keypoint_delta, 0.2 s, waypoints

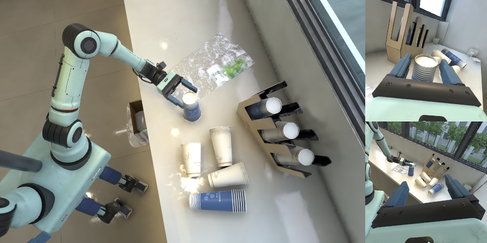R -387 612 -90, 71 16 69, 68 -43 -60, 94. L -68 845 425, 78 4 -62, -62 0 -78, 74. Camera 1009, -10 93 36, 99 10 0

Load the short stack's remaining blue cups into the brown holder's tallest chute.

R501499500 L501501499513502517486502482
